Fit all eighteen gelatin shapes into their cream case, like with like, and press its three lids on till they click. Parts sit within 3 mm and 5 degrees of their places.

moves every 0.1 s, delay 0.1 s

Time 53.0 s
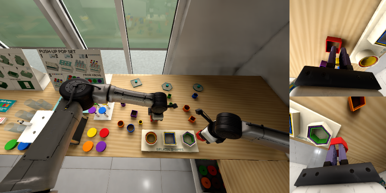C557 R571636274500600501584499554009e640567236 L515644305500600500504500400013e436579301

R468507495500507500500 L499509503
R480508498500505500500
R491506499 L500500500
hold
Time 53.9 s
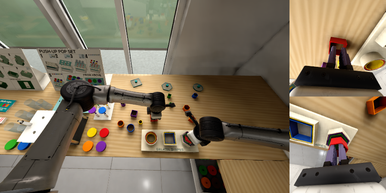C558 R561639272500600500588500548009e635568245 L515647306500600500504500400013e436580301

R500511500 L499507501
R500516500 L500508500
R500517500 L501508500
R500516500 L500508500
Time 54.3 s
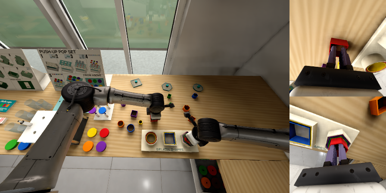C558 R561643272500600500588500548009e634570246 L515650306500600500505500400013e436582301

R500511500 L500506500
R500505500
R500502500 L500501500
hold
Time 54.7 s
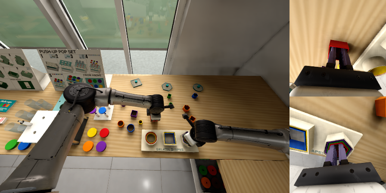C558 R561648272500600501588500548009e633573247 L515652306500600500505500400013e436583300

hold
R500500500500500500497 L500500500500500500513
hold
hold
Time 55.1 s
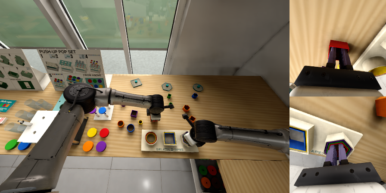C558 R561648272500600500588500548009e633573247 L515652306500600500505500400013e436584300

hold
hold
hold
R500498500 L500498500
R500491500 L500491500
